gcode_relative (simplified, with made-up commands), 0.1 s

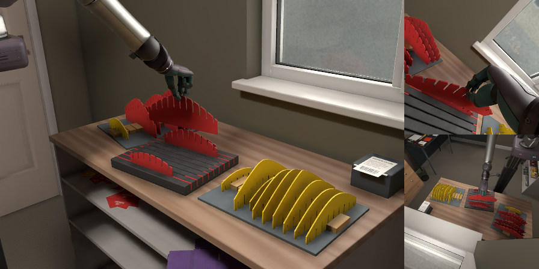R 558 -246 229, 15 2 -99, 98 13 15, 0, tips 15 39 124, 24 52 125, 6 54 125, -10 43 56, -22 42 51. Base. Camera -291 -1329 632, 61 70 -37, 75 -67 -4

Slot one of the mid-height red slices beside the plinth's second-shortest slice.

G91 G1 X-0.3 Y-1.8 Z-8.6 A0.0 B0.0 C0.0 S0.2
